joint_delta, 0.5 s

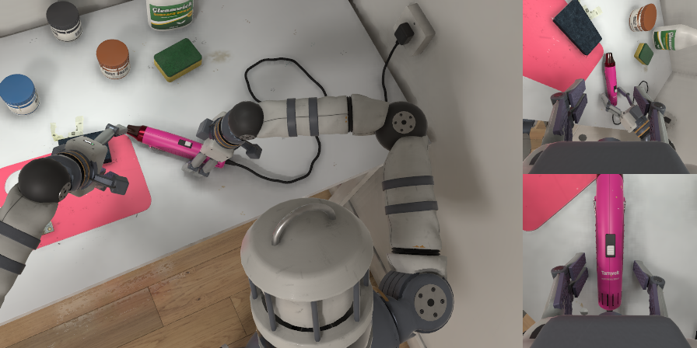R joints 131 25 69 95 97 55 -160, 504 -32 22, 23 27 -94, 75 -66 0, 77. L joints 143 53 76 103 110 59 -90, 508 145 174, 38 -46 -80, 54 -59 60, 78. Torso joints 361. Camera 101 176 1131, 26 -26 -93, -42 -90 14

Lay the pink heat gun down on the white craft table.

R602567554553588599477500
